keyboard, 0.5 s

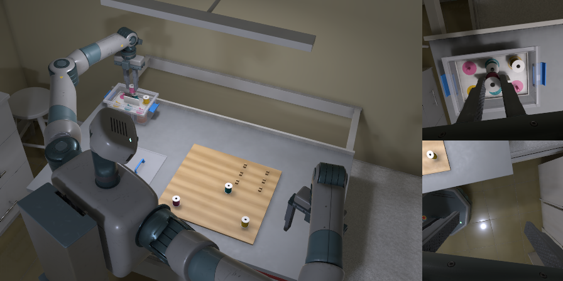R 321 1068 728, 0 100 0, 77 0 -64, 128. L -308 1286 1691, 1 100 -1, 95 -1 -32, 29. Base. Camera 1431, 3 69 72, 100 -4 0

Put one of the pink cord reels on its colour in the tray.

L> a32 w21 e1 x28
